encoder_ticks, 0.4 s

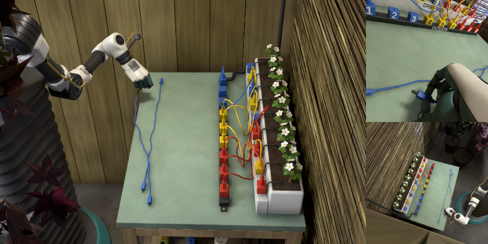R joints 23 0 66 -38 -97 119, 469 -345 50, 16 -9 -98, -46 -89 1, 1, tips 18 34 106, 19 56 107, 7 45 63, -10 42 56, -22 42 51. Torso joints 439. Base. Camera -1006 -1052 1242, 71 26 -65, 32 -95 -4
2308,2048,2800,1620,941,3398,1,18,34,106,19,56,107,7,45,63,-10,42,56,-22,42,51,439,0,0,2048

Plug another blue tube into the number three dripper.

2308,2049,2800,1620,941,3398,0,19,44,100,21,47,102,7,45,63,-11,42,56,-21,41,52,439,-19,-61,2048
